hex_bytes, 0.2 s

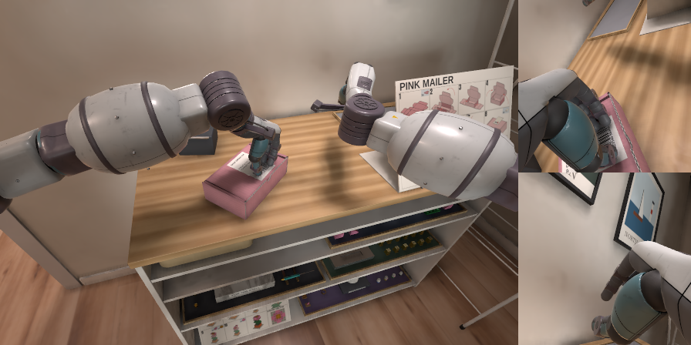R 263 306 736, 7 57 82, 39 -77 50, 14, tips 21 34 153, 23 83 155, 9 54 93. L 12 429 529, -1 100 0, -52 -1 -85, 31, tips 21 -32 152, 29 -82 153, 6 -85 154. Base. Head 4 41. Camera 511, 0 65 76, 100 0 0

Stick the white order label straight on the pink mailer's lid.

800800800800800800E058008008008008008008008008007F58476E68057EA7EABDD8008358137FF7D680E8007D7808800800800800800
